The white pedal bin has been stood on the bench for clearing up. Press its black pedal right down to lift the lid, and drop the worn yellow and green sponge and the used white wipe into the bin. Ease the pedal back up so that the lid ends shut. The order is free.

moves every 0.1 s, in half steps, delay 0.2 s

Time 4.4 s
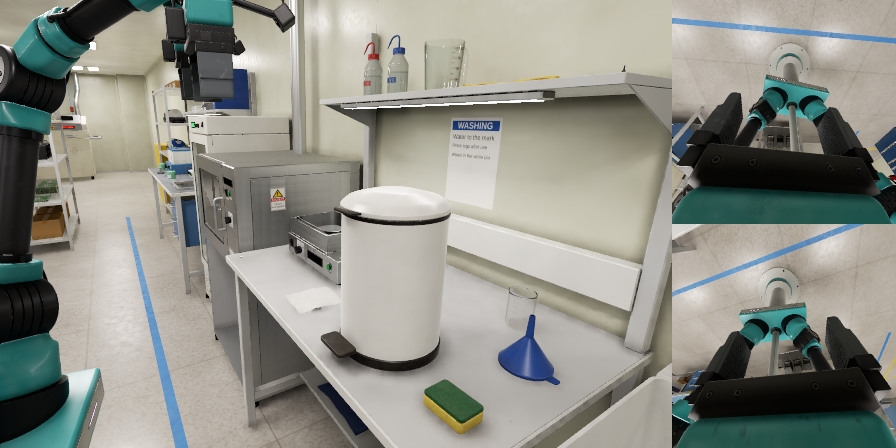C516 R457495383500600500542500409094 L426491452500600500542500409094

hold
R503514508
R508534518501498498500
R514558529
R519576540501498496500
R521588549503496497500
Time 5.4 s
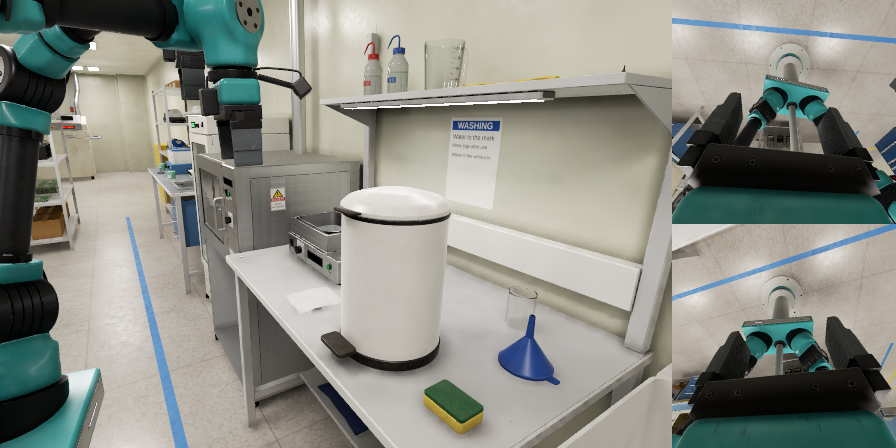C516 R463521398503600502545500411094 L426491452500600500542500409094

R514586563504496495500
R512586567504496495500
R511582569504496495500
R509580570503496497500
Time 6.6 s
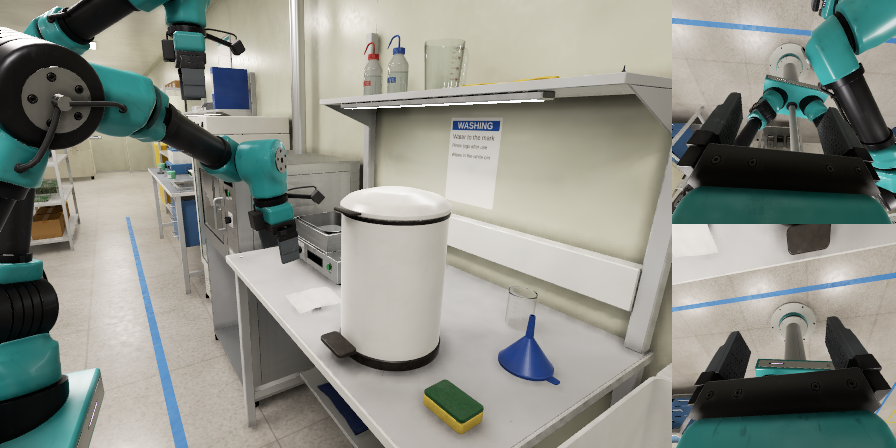C516 R468574446512599509555501416094 L426491452500600500542500409094

R500568586502494494500
R500566586504494495500
R499566585504496495500
R498566587504496495500
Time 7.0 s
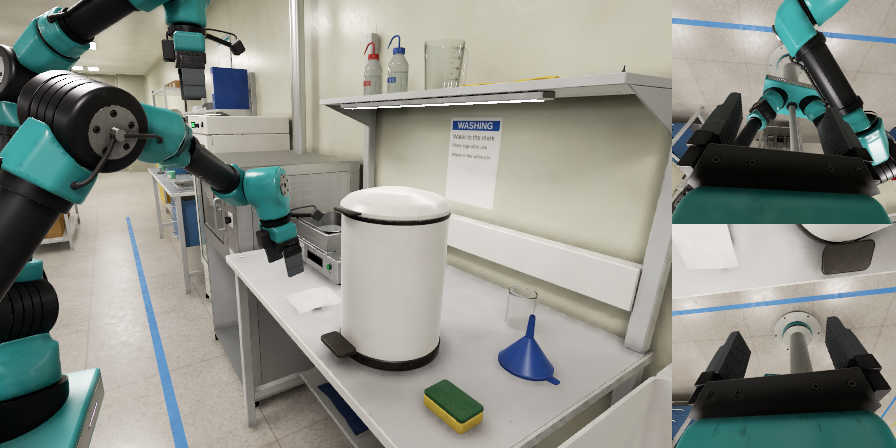C516 R468588464515598511558500418094 L426491452500600500542500409094

R500564588504494495500
R500566588
R500566586503496497500
R500566586504496495500
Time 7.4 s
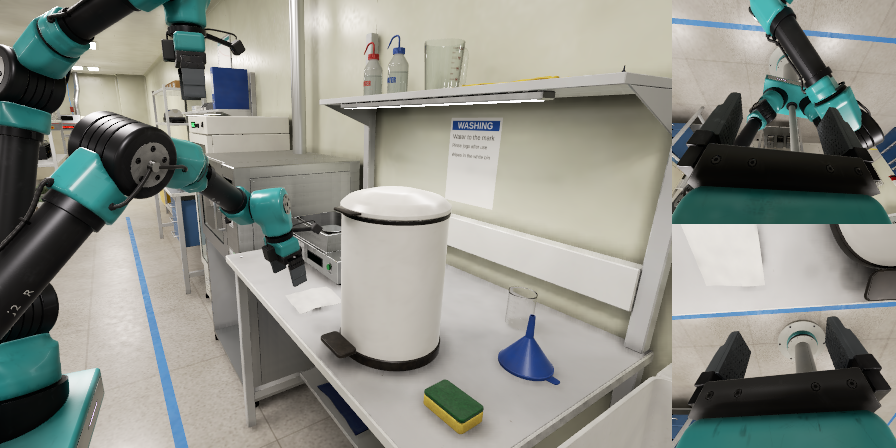C516 R468603483517598513560500420094 L426491452500600500542500409094

R499564584504496495500
R500554571503496497500
R501540552
R500522532501498496500
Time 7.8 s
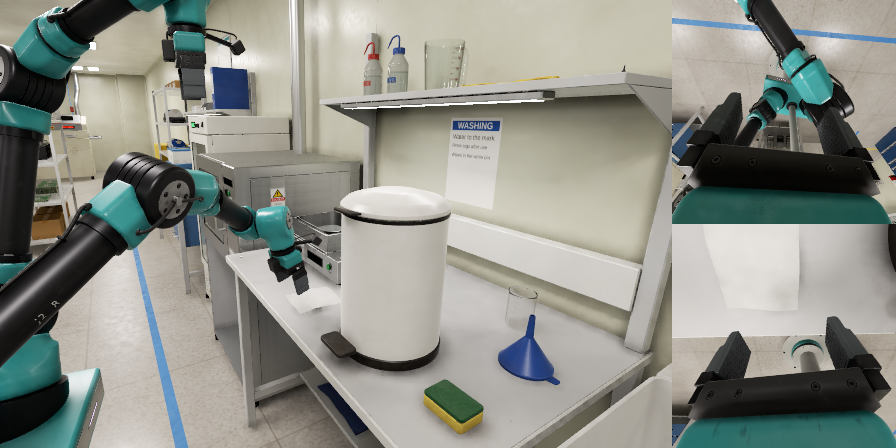C516 R468618501519597516563500422094 L426491452500600500542500409094

R500510515
hold
hold
R501500503
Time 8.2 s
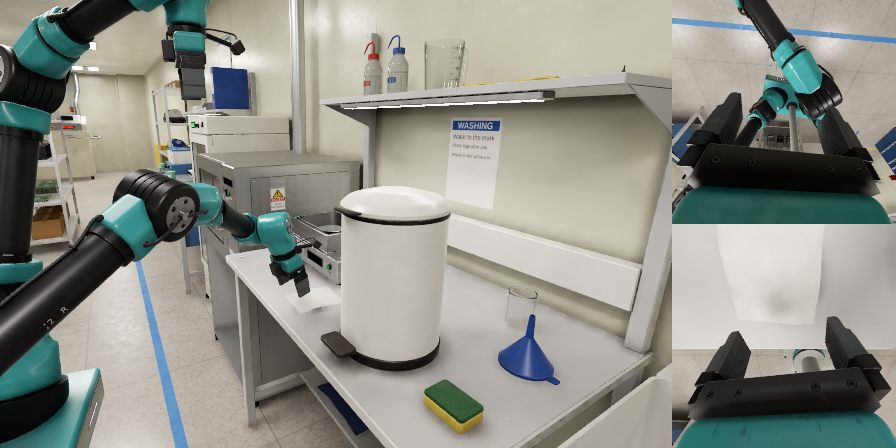C516 R468620504520597516564499423094 L426491452500600500542500409094

R514504514502500501500
R530512527503500499500
R548524543504500495500
R555532552507500494500
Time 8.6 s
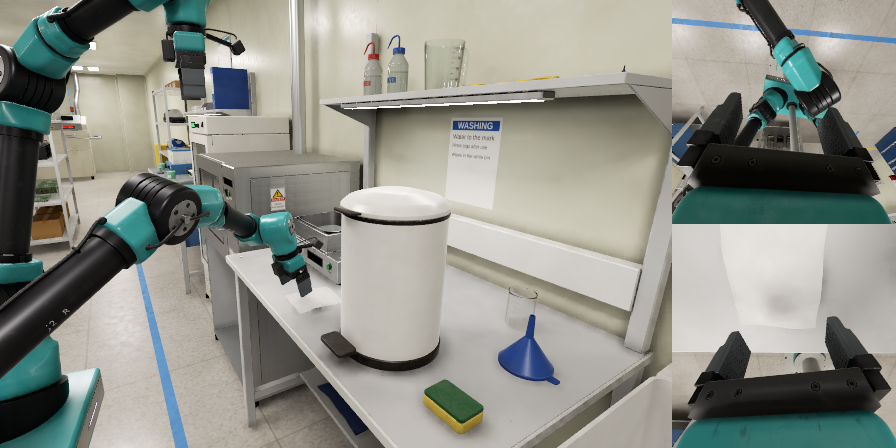C516 R471621507521596517564500423094 L426491452500600500542500409094

R549544545
R537550532
R521548519
R508534507
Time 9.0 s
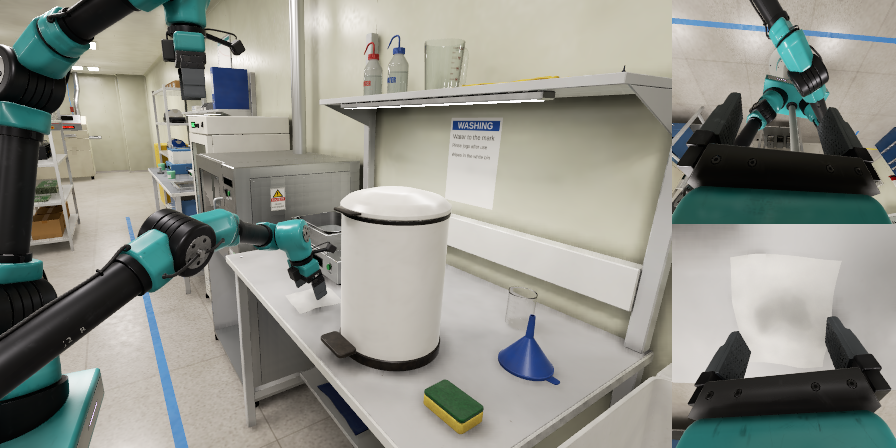C516 R481630516523595520564501423094 L426491452500600500542500409094

R503524503
R500522500
R500522500
hold
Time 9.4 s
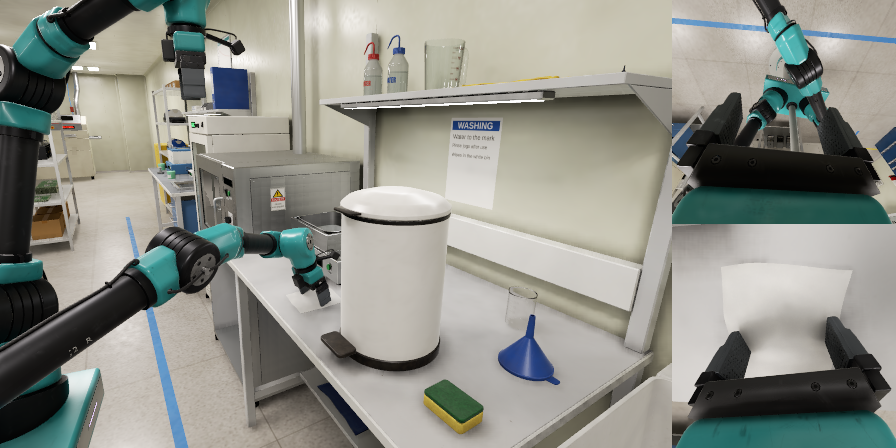C516 R482633517524595519563500423094 L426491452500600500542500409094

hold
R500520500500500500490
R500518500500500500490
R500518500500500500490
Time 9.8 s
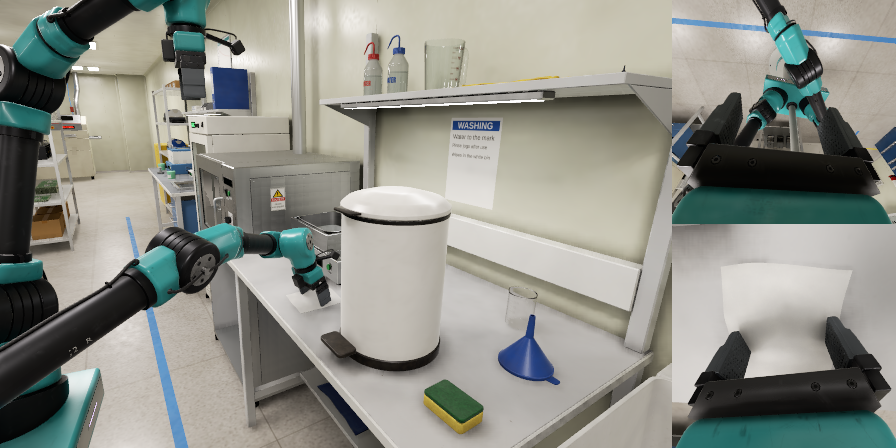C516 R483633517524595519563499423088 L426491452500600500542500409094

R500518500500500500490
R498518499500500500490
R499518497498500499490
R498518499500500500490
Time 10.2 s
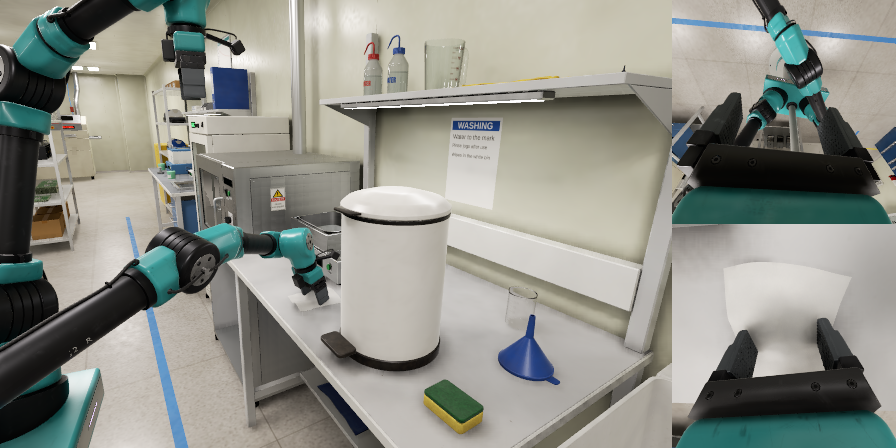C516 R483633517524595519563500423072 L426491452500600500542500409094

R500518500500500500490
R500518500498500499490
R498518499497500501490
R498518499499500502490
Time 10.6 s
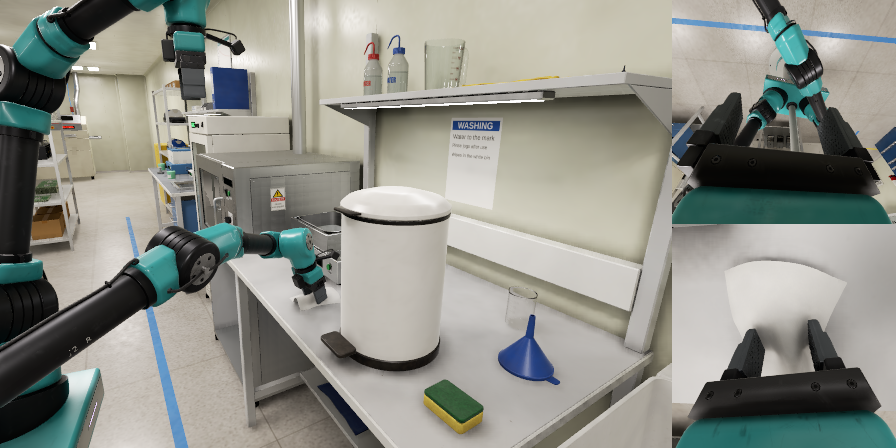C516 R483633517525595519564499423053 L426491452500600500542500409094

R501518498500500500490
R501518498498500499490
R500518500500500500490
R498518499500500500490
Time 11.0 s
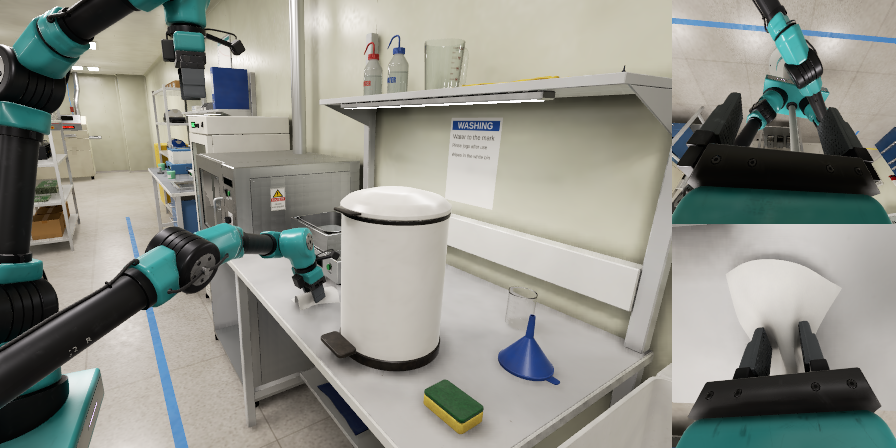C516 R483633517524595519564499423033 L426491452500600500542500409094

R498518499500500500490
R498518499498500499490
R500518500498500499492
R500518500500500500493
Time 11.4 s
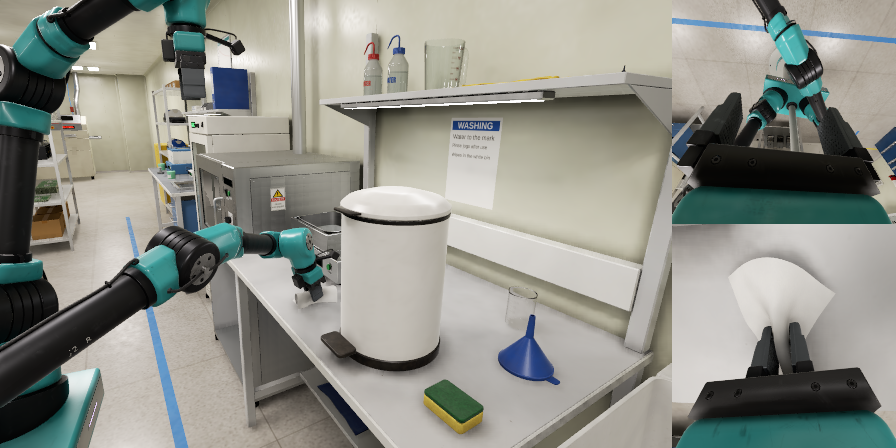C516 R482633517524595519564499423014 L426491452500600500542500409094

R500518500500500500493
R501518498500500500494
R500518500499500502494
hold
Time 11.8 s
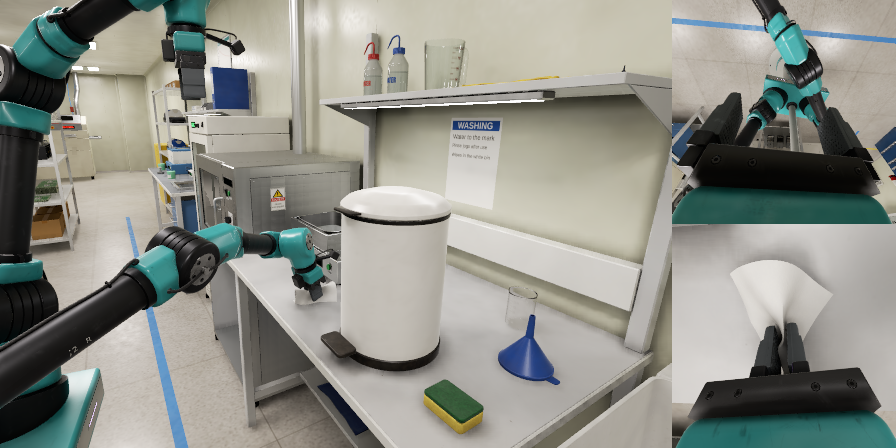C516 R482633517524595520564499423012 L426491452500600500542500409094

hold
hold
R496494494 L485518505501500498460
R492468488501500498500 L466540510501498496460
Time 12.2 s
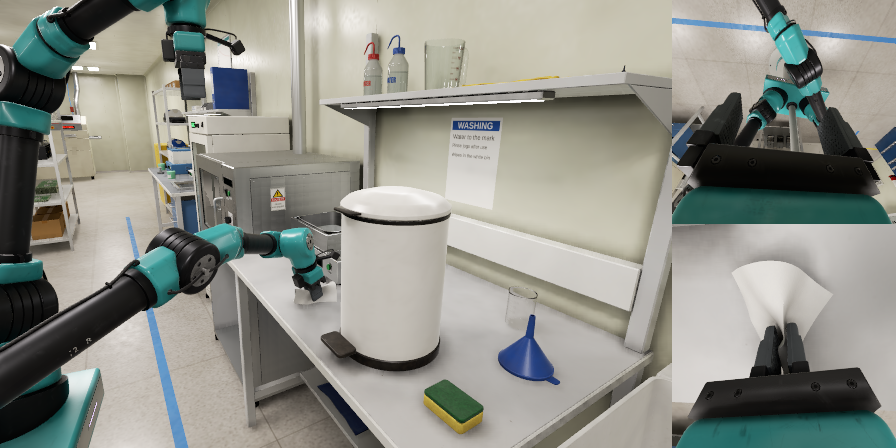C516 R482633517524595519564500423011 L426491452500600500542500409093

R487432480 L447558515502498494460
R482410469 L440572517505498493460
R480400464501500498500 L437578518506496491460
R479400460 L439584519504496491460
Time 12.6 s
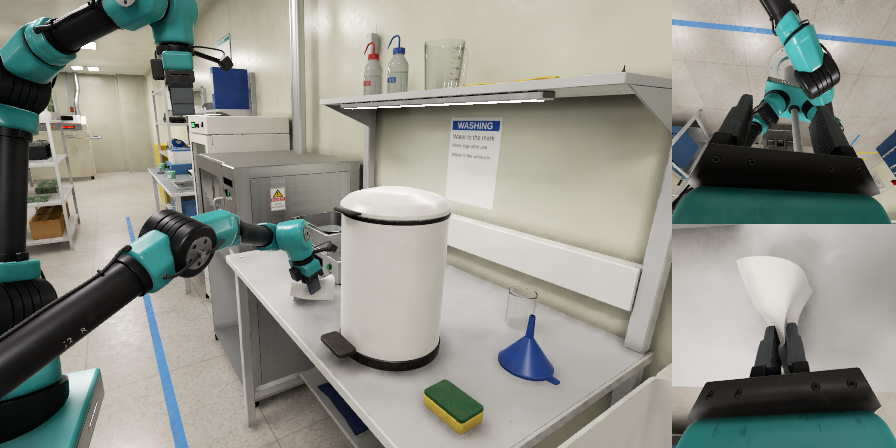C516 R479618512525595520564499423011 L414505455505600503543500410057

R480402458 L441588518504498491460
R480404458502502501500 L448590516506498491460
R481404456503502499500 L455594515506496491465
R483404455501500498500 L465598512506496491500
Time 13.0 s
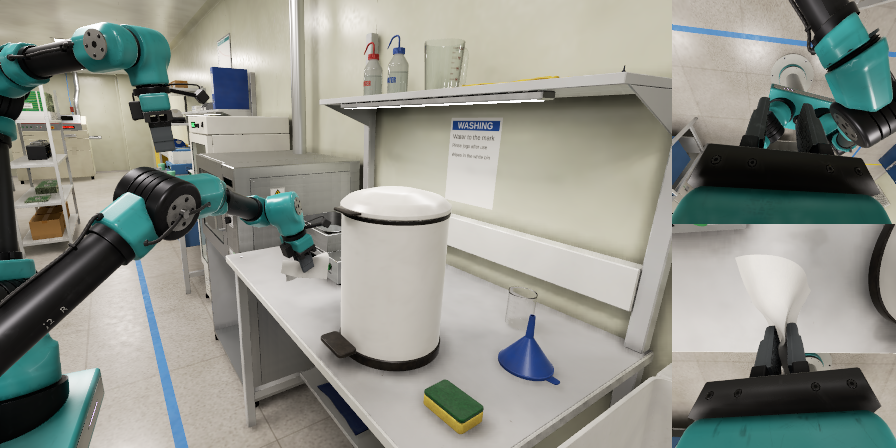C516 R475600504526594521563500423011 L404523458511599506545500411026

R484406453 L481602510506498491500
R484404453501500498500 L496604505506496490500
R485406451503500499500 L517602500504496489500
R488408450 L536596495504498489500
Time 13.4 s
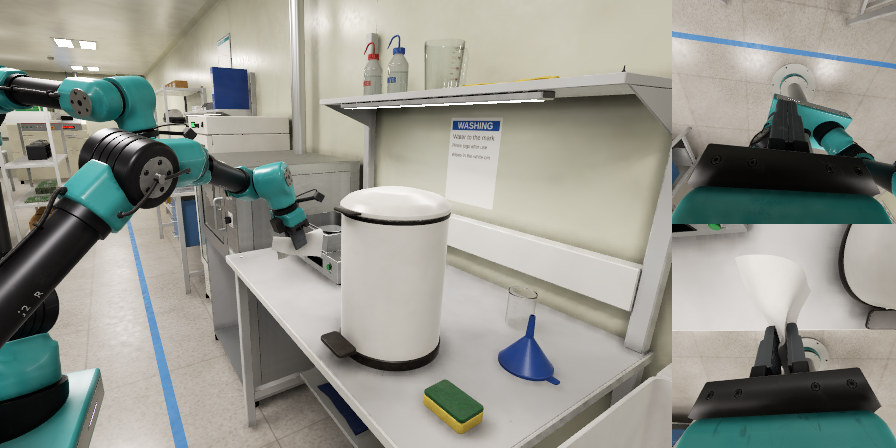C516 R472579494528594522563500423011 L399546460517598510548501412000

R490408449501500498500 L558588490506496490500
R490408449501500498500 L571580485506496490500
R493408446501500498500 L580572482506498491500
R494410444501500498500 L586564483506498491500
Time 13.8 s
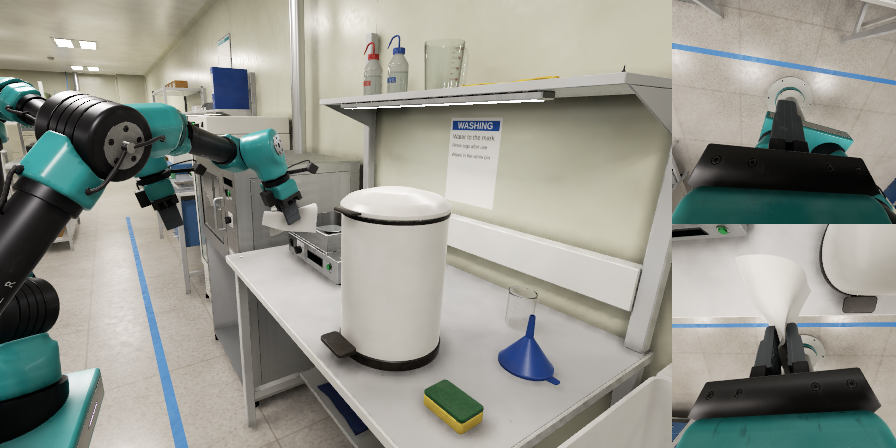C516 R469558482529593524563500423011 L410565458524596515550501413000

R497410443 L592560480504496489500
R499412442503500499500 L595556477504496489500
R505412439 L599552477504498489500
R507414438501500498500 L599550477506498490500
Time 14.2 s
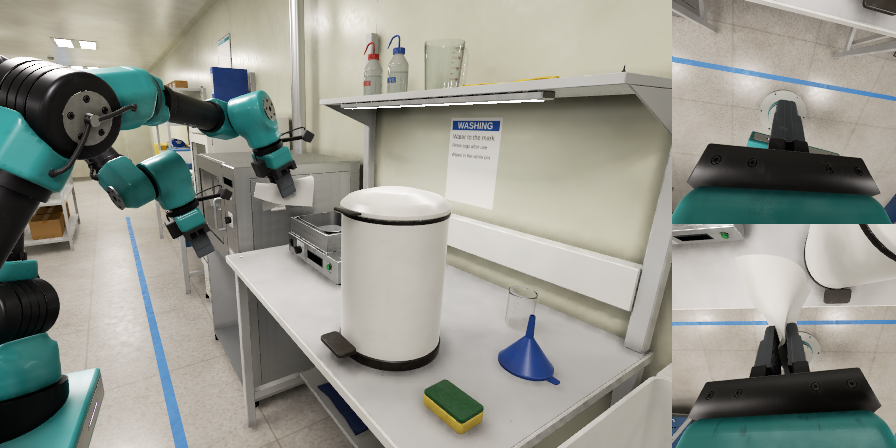C516 R468539470530592525563500423011 L429579454530594519552501415000

R512418436501500498500 L599548479506496491500
R516420431 L599548477503498493500
R523424432503500499500 L599548477
R530426430 L600550475
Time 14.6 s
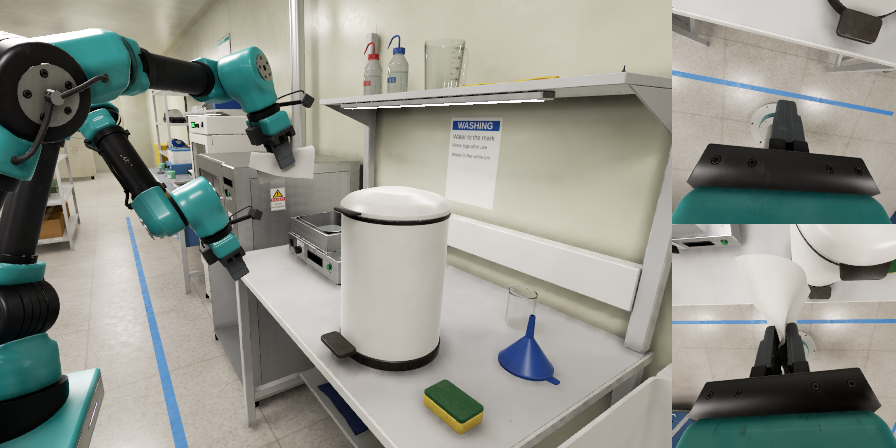C516 R471520456531592526563501423011 L450590449534591522554500416000

R539436429501502498500 L598550474
R542448431 L598550474
R538462442 L598550474
R531478461 L596552475
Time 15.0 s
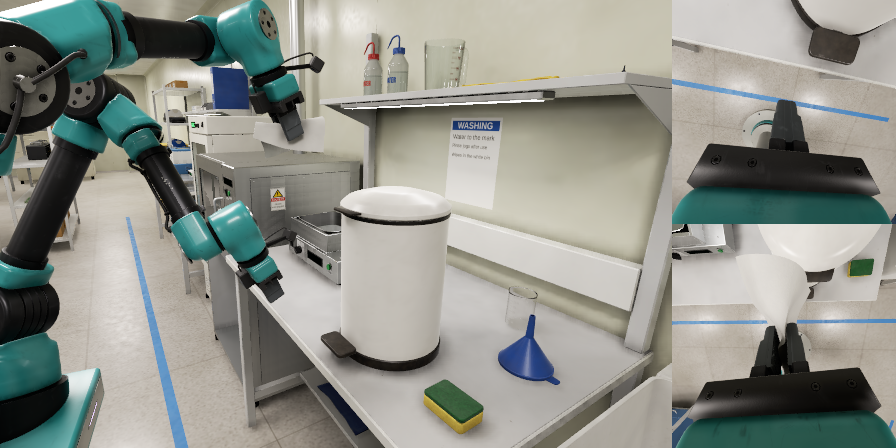C516 R479506440532591527563501422011 L470601444535591522554500416000

R516490481 L591554476
R507496494501500498500 L587554476
L569544482
L550530488
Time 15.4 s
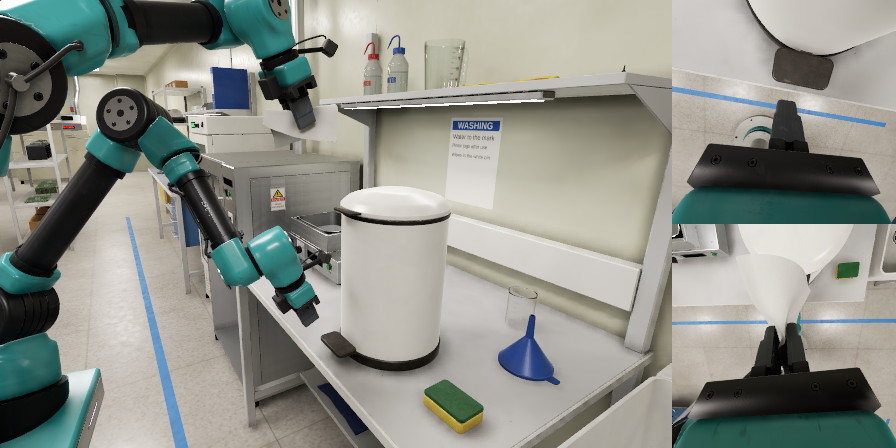C516 R483503435532591527563501422011 L489613439535591522554500416000

L528514494
L512504498
L503500499501500498500
hold
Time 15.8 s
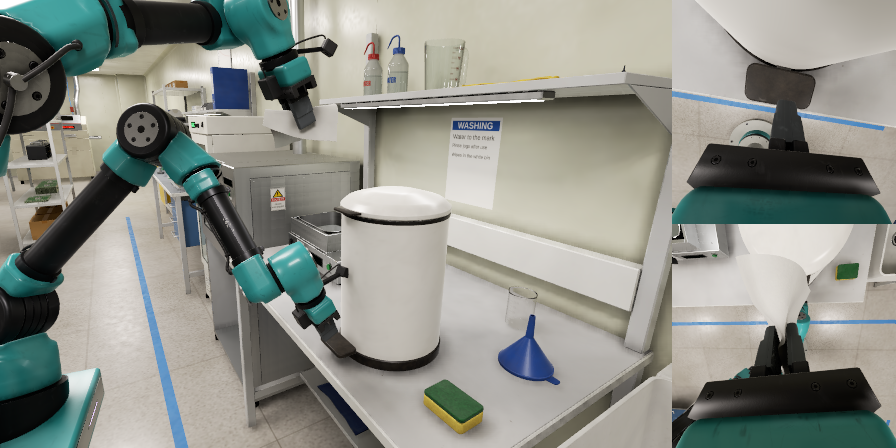C516 R483503435532591527563501422011 L496617437535591522554500416000

hold
L510512513500498500500
L519524523
L518522520
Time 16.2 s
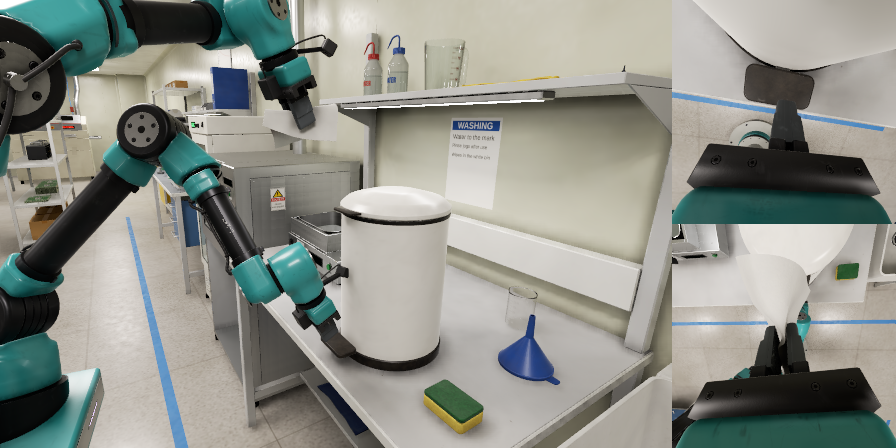C516 R483503435533591527563501422011 L497618438536591523554500416000

L512514513
L506512507
L501514503
L500514500
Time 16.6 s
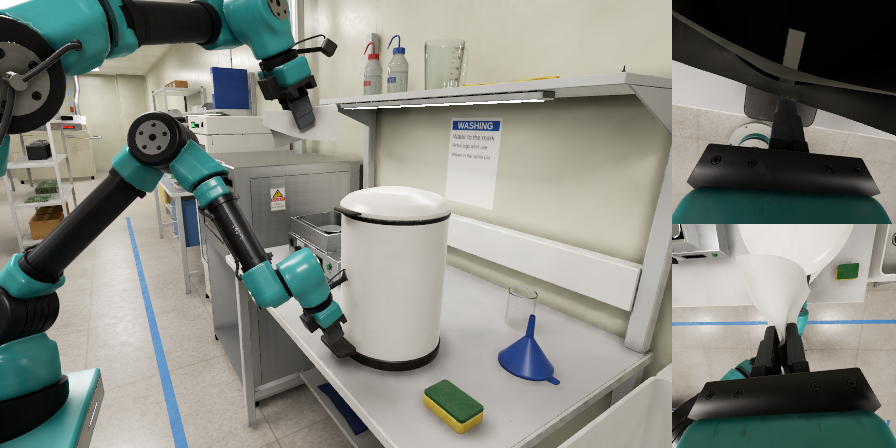C516 R483503435532591527563501422011 L500622441535591523554500416000

L500518500
L500528500
L500538500
L500540500
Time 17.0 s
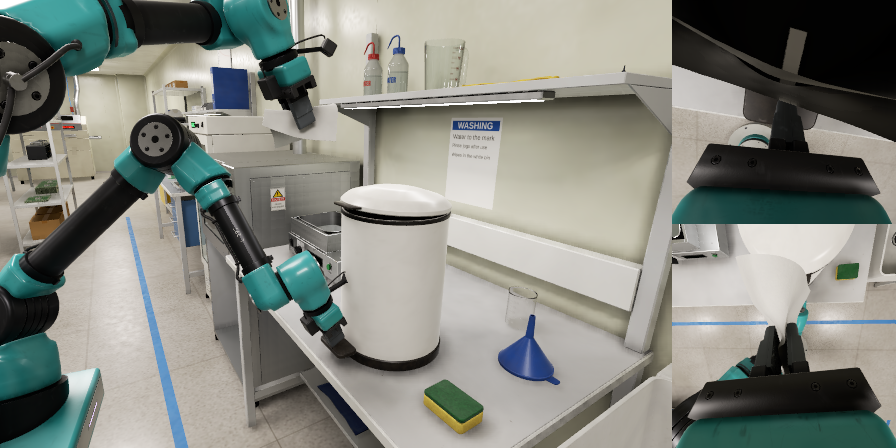C516 R483503435533591527563501422011 L500624441536591523555500416000

L500542500
L500538500
L500534500
L500524500
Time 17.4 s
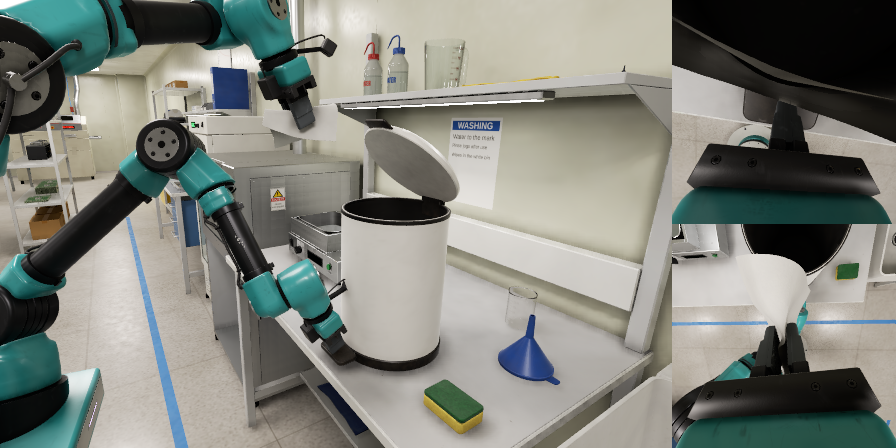C516 R483503435533591527563501422011 L500628441536591523555500416000

hold
L500514500
hold
R504502501
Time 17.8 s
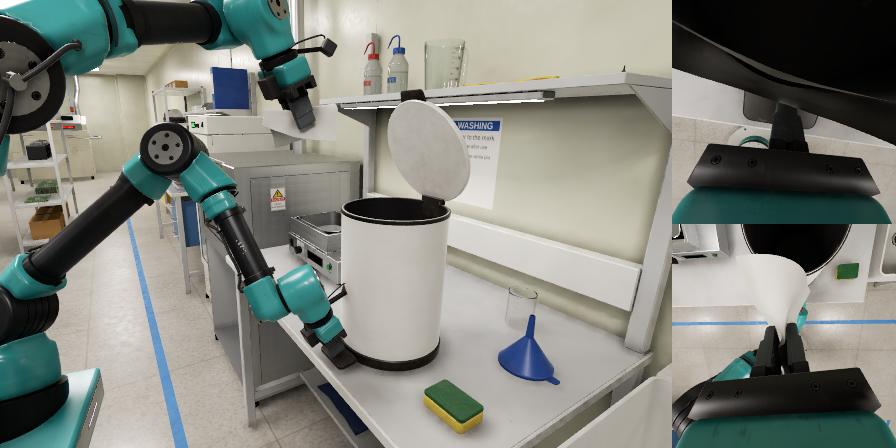C516 R483503435533591527563501422011 L500630441536591523554500416000

R519518507
R538536517
R559550530
R576558536
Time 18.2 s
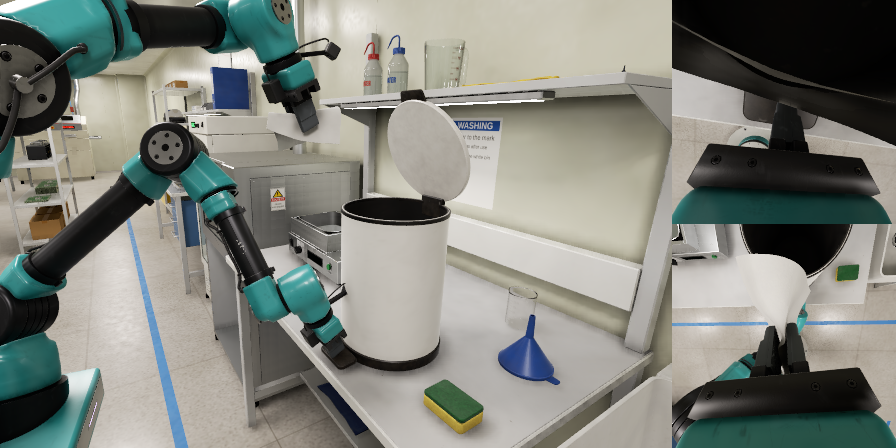C516 R487507437532591527563501422011 L500630441536591523554500416000

R584560542
R586556543
R588558543
R586560543
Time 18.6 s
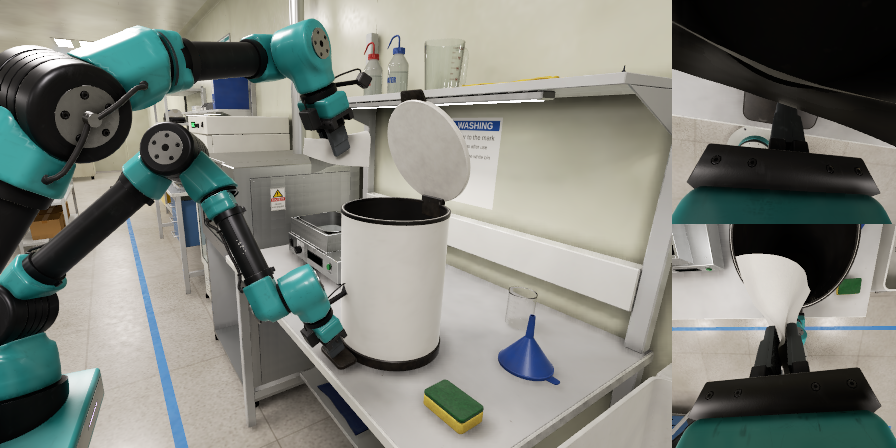C516 R504519446532591527563501422011 L500630441536591523554500416000

R581564541
R575570538
R567580533
R555586528
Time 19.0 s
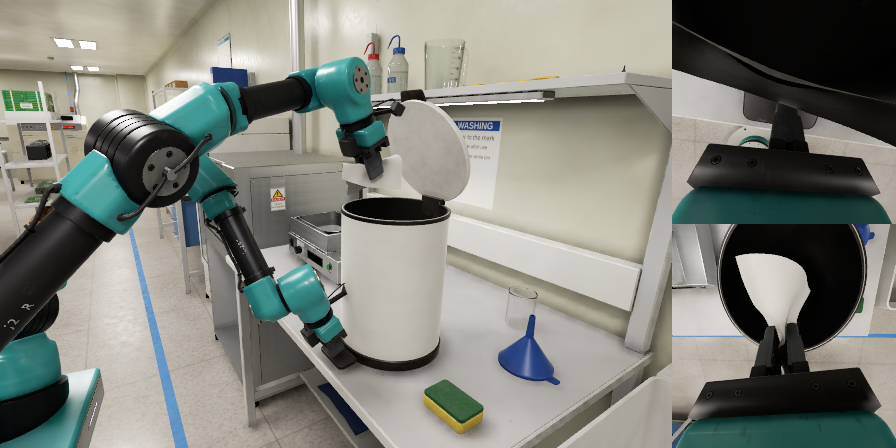C516 R522533455532591527563501422011 L500630441536591523554500416000

R535574520
R519556512498500499540
R507526503500500500540
R502508501500500500540
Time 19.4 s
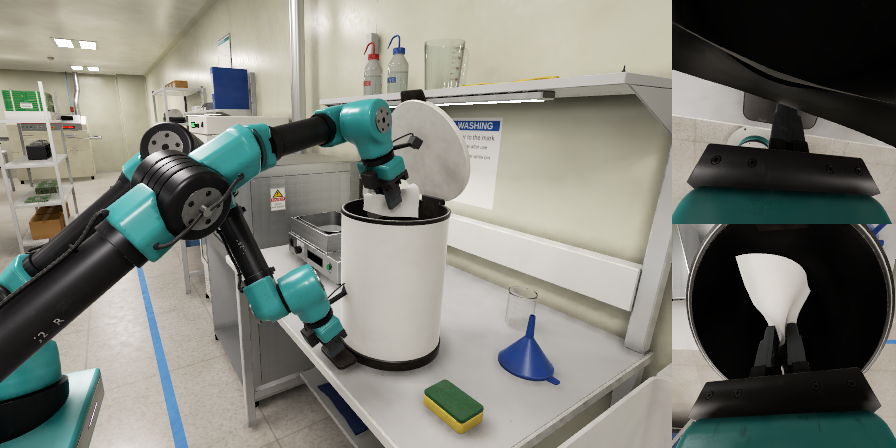C516 R530549459532591527563500422011 L500630441536591523554500416000

R500496500500500500540
R499500502500500500540
R500500500500500500540
R500498500500500500540
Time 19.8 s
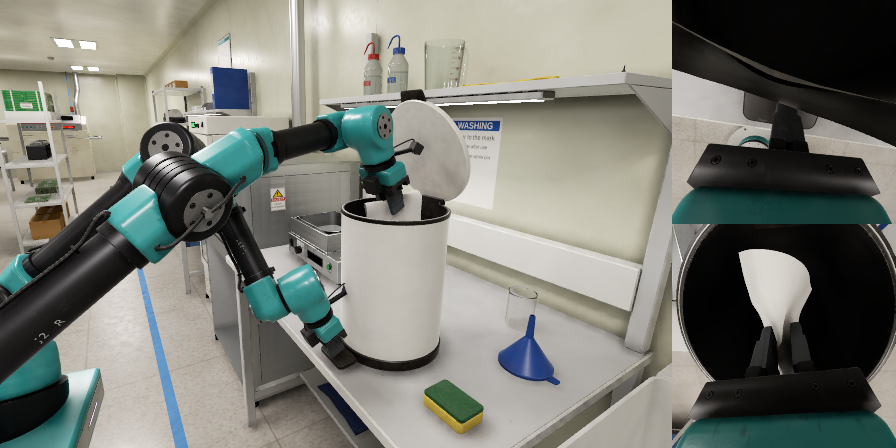C516 R531550459532591527563501422032 L500630441536591523554500416000

R500502500500500500540
R500500500500500500533
hold
hold
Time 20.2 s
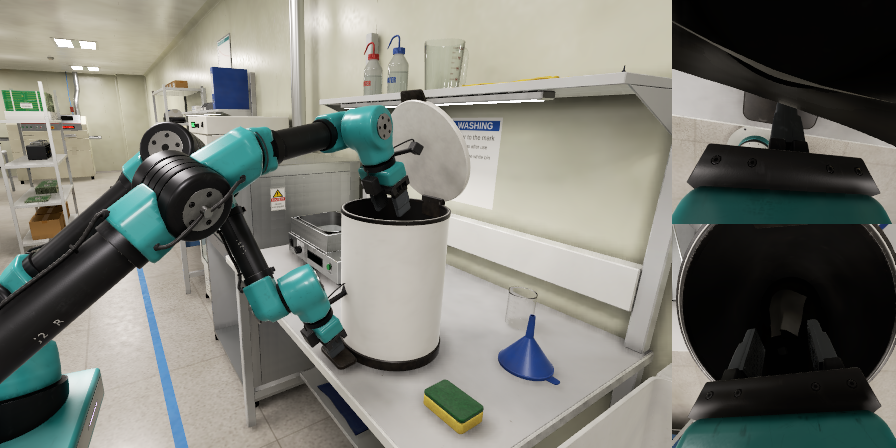C516 R531549459532591527563501422063 L500630441536591523554500416000

hold
hold
hold
R498488478498492499500
R497474454496484500516
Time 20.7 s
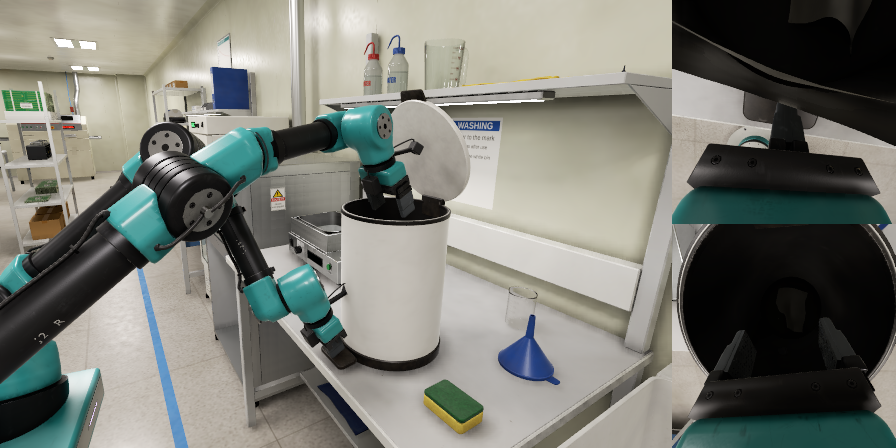C516 R531549459532591527563501422078 L500630441536591523554500416000

R500460429493478502500
R503460415491472501500
R510462399489468500500
R515476396488466502500
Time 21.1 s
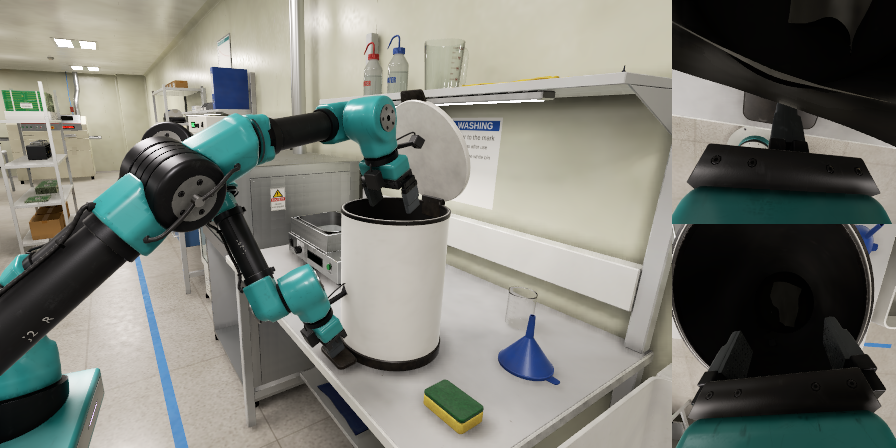C516 R530543448528592527573498431094 L500630441536591523554500416000

R525502398488464504500
R530522402488464504500
R532546414487466501500
R531562428487466501500
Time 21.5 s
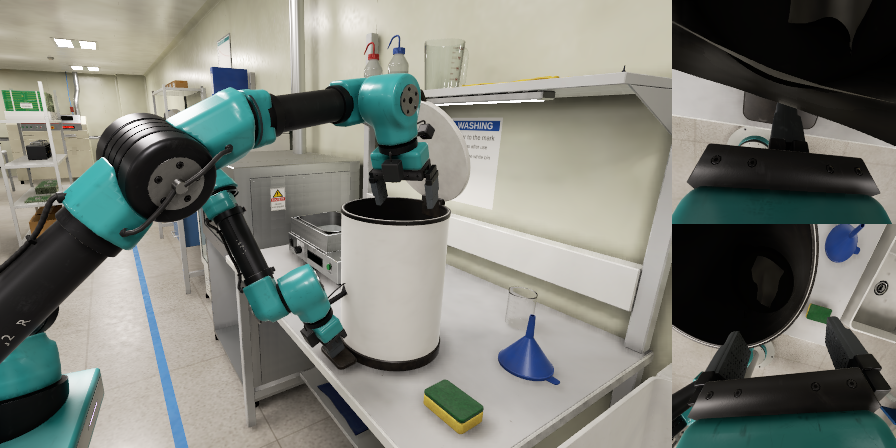C516 R535541426520594526588494454094 L500630441536591523554500416000

R532576442488464502500
R531584450488464502500
R530588458488466502500
R528592462486464503500
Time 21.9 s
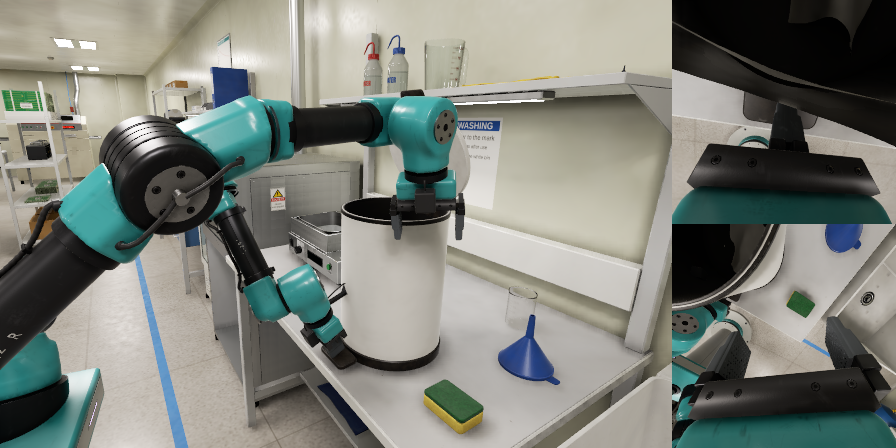C516 R541555410513597522598492479094 L500630441536591523554500416000

R526592467487464501500
R526596472488466502500
R527598470488466502500
R528600472488464502500
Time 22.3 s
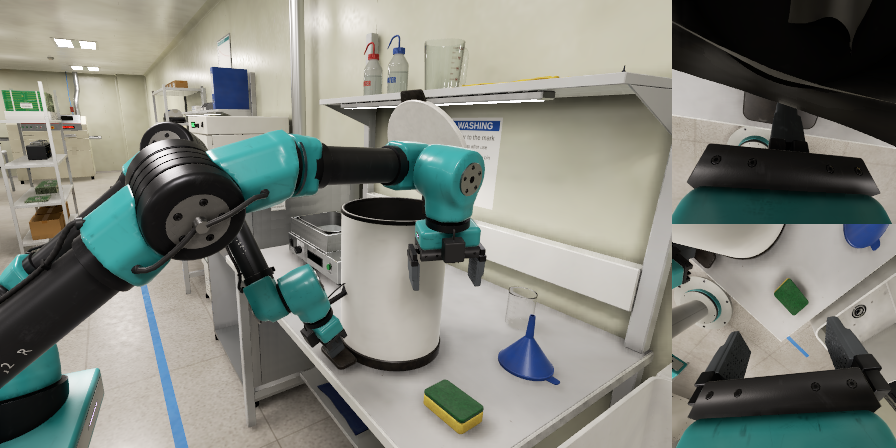C516 R547575403506599515599493507094 L500630441536591523554500416000

R527602474487464501500
R527604476487466501500
R527600476489468500500
R526596478491472501500
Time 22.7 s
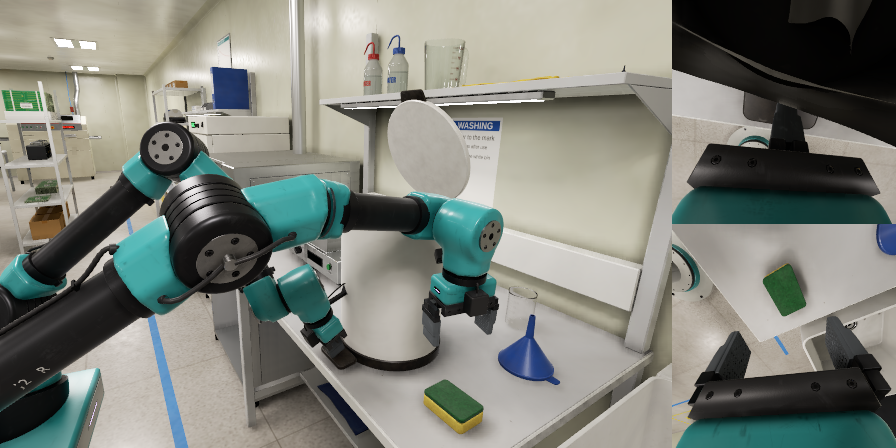C516 R554600396501600506593497537094 L500630441536591523554500416000

R522580483493478502500
R516556487496484500500
R509526493
R503508499498498499500
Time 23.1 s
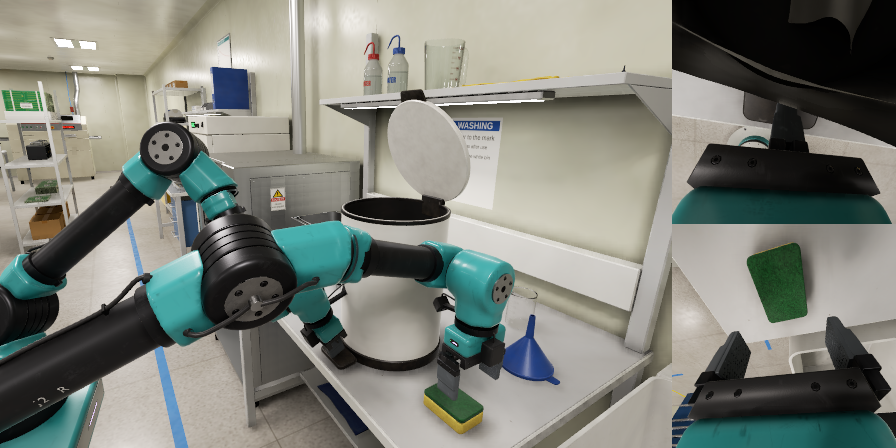C516 R559616392500600501585500552094 L500630441536591523554500416000

hold
hold
R493504519
R484512535
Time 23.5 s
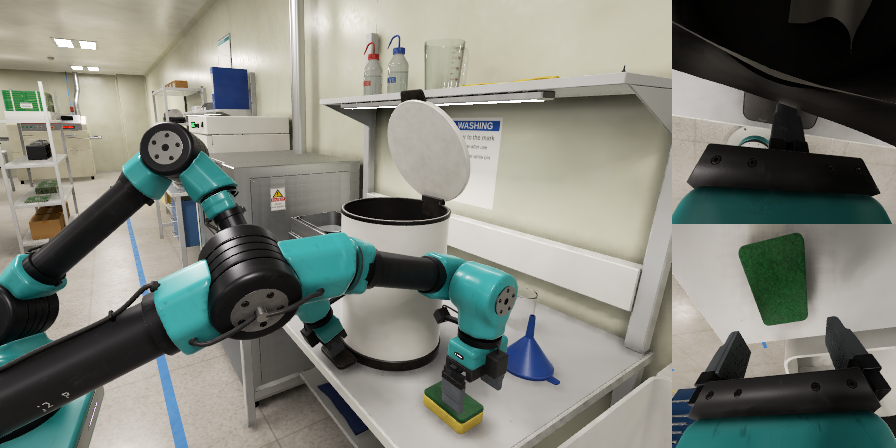C516 R559618392500600500584500554094 L500630441536591523554500416000

R481528538
R486546529
R490556520
R496554509500500500460
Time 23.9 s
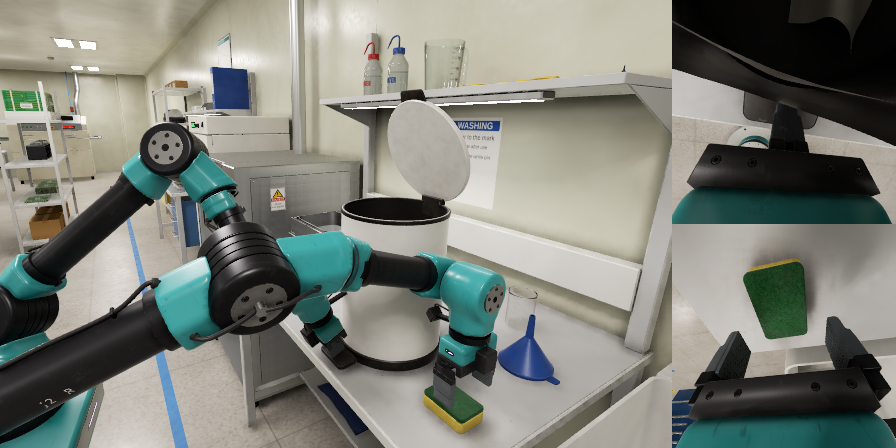C516 R556622398500600500584500554094 L500630441536591523554500416000

R499544502500500500460
R499534502500500500460
R500514500501500498461
hold
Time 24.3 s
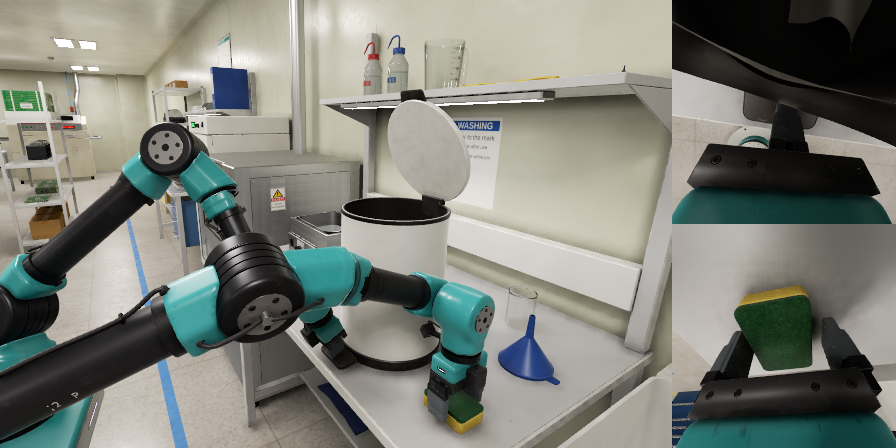C516 R555633400500600500584500554076 L500630441536591523554500416000

hold
hold
hold
hold
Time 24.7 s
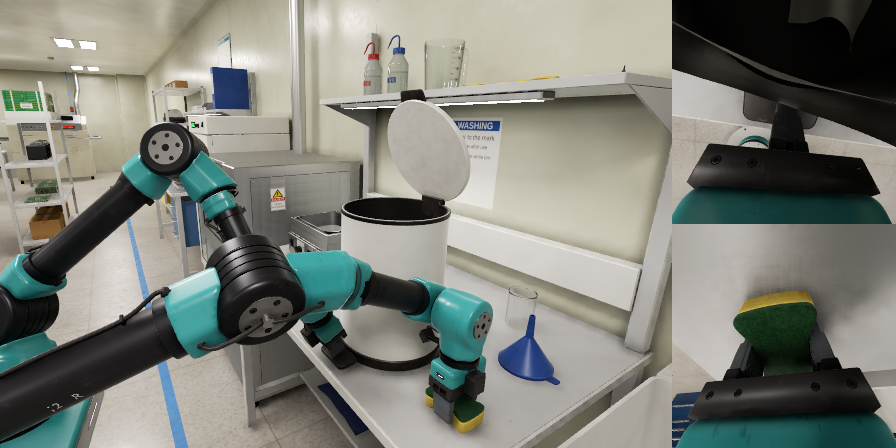C516 R555634400501600500584500554045 L500630441536591523554500416000

R499476497502500501500
R498448495503500499500
R495420490504500495500
R493406484505500493500
